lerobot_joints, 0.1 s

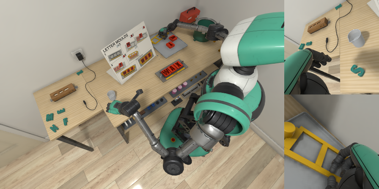R joints 58 54 -59 49 66 -40 13, 612 -535 805, -1 0 -100, 96 -29 -1, 0, tips 16 35 106, 19 56 109, 6 45 64, -10 43 57, -22 41 52. L joints 14 41 8 122 40 -91 16, 470 332 970, 0 0 -100, -100 0 0, 96, tips 15 12 123, 21 -106 124, 4 -106 125, -13 -107 122, -28 -104 102. Torso joints 274. Base. Camera 200 521 1713, 25 -41 -88, -86 -51 -1
{"right_j1.pos": 58.1, "right_j2.pos": 53.6, "right_j3.pos": -58.9, "right_j4.pos": 48.9, "right_j5.pos": 65.8, "right_j6.pos": -39.9, "right_j7.pos": 12.9, "right_grip.pos": 0, "right_thumb_x.pos": 16.0, "right_thumb_y.pos": 35.2, "right_thumb_z.pos": 106.1, "right_index_x.pos": 19.3, "right_index_y.pos": 55.6, "right_index_z.pos": 109.1, "right_middle_x.pos": 6.2, "right_middle_y.pos": 44.7, "right_middle_z.pos": 63.6, "right_ring_x.pos": -10.4, "right_ring_y.pos": 42.6, "right_ring_z.pos": 56.5, "right_little_x.pos": -21.8, "right_little_y.pos": 41.3, "right_little_z.pos": 51.5, "left_j1.pos": 14.1, "left_j2.pos": 41.5, "left_j3.pos": 7.6, "left_j4.pos": 122.4, "left_j5.pos": 39.7, "left_j6.pos": -91.3, "left_j7.pos": 15.6, "left_grip.pos": 100, "left_thumb_x.pos": 15.1, "left_thumb_y.pos": 12.0, "left_thumb_z.pos": 123.1, "left_index_x.pos": 21.1, "left_index_y.pos": -105.7, "left_index_z.pos": 124.2, "left_middle_x.pos": 4.0, "left_middle_y.pos": -106.2, "left_middle_z.pos": 125.3, "left_ring_x.pos": -12.5, "left_ring_y.pos": -106.9, "left_ring_z.pos": 121.5, "left_little_x.pos": -28.1, "left_little_y.pos": -104.4, "left_little_z.pos": 102.2, "t1.pos": 273.6, "forward.pos": 0.0, "left.pos": 0.0, "turn_left.pos": 0.0}

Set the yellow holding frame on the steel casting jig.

{"right_j1.pos": 58.8, "right_j2.pos": 54.8, "right_j3.pos": -58.5, "right_j4.pos": 50.9, "right_j5.pos": 65.3, "right_j6.pos": -41.6, "right_j7.pos": 13.7, "right_grip.pos": 0, "right_thumb_x.pos": 20.4, "right_thumb_y.pos": 56.0, "right_thumb_z.pos": 93.0, "right_index_x.pos": 23.7, "right_index_y.pos": 34.6, "right_index_z.pos": 93.6, "right_middle_x.pos": 6.2, "right_middle_y.pos": 44.5, "right_middle_z.pos": 63.1, "right_ring_x.pos": -10.7, "right_ring_y.pos": 42.9, "right_ring_z.pos": 56.4, "right_little_x.pos": -21.1, "right_little_y.pos": 40.5, "right_little_z.pos": 51.7, "left_j1.pos": 14.1, "left_j2.pos": 41.5, "left_j3.pos": 7.5, "left_j4.pos": 122.4, "left_j5.pos": 39.7, "left_j6.pos": -91.3, "left_j7.pos": 15.6, "left_grip.pos": 100, "left_thumb_x.pos": 15.0, "left_thumb_y.pos": 12.0, "left_thumb_z.pos": 123.1, "left_index_x.pos": 21.1, "left_index_y.pos": -105.7, "left_index_z.pos": 124.2, "left_middle_x.pos": 4.0, "left_middle_y.pos": -106.2, "left_middle_z.pos": 125.3, "left_ring_x.pos": -12.6, "left_ring_y.pos": -106.9, "left_ring_z.pos": 121.5, "left_little_x.pos": -28.1, "left_little_y.pos": -104.4, "left_little_z.pos": 102.2, "t1.pos": 273.7, "forward.pos": 0.0, "left.pos": 0.1, "turn_left.pos": 0.0}
